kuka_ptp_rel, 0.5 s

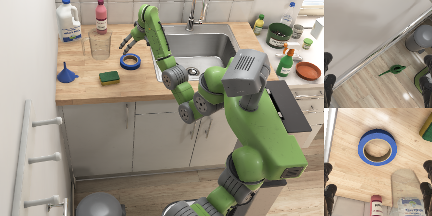R joints 62 30 77 31 112 158 21, 342 -691 1063, 17 -32 -93, 88 47 0, 126, tips 18 -74 147, 18 74 147, -18 74 147, -18 -74 147. L joints 31 65 58 6 142 153 149, 632 413 1146, 37 -24 -90, -62 -78 -5, 126, tips 18 74 147, 18 -74 147, -18 -74 147, -18 74 147. Torso joints 572. Camera 543 795 2223, -17 -66 -73, -98 16 9

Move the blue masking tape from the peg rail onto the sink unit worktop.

END
